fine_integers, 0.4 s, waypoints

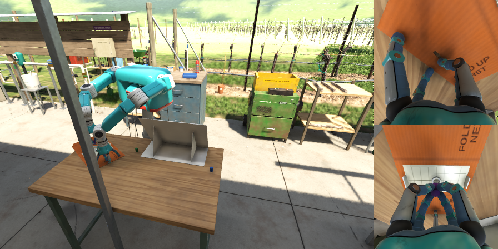R 520 9 80, 0 1 -100, -56 83 1, 12, tips 0 -12 123, 12 0 123, 0 13 123, -14 0 123. L 554 183 13, 0 0 -100, -20 -98 0, 16, tips 0 14 122, 77 0 122, 0 -15 123, -75 0 122. Base. Camera 1036 1110 762, -73 -49 -48, -56 83 -1
51951,904,7961,9175,-30018,-110,1228,0,-1242,12256,1228,0,12294,0,1326,12265,-1358,0,12261,55367,18301,1265,-31217,3124,62,1591,0,1424,12232,7653,0,12165,0,-1507,12276,-7541,0,12150,0,0,0

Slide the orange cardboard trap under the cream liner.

52574,1713,5828,8996,-30145,-62,48,0,-136,11648,-272,-300,11495,100,-269,11305,135,-300,11447,55334,18325,1012,-31256,3092,79,122,0,-128,11341,7666,0,12157,0,805,10862,-7505,0,12166,10,3,-2
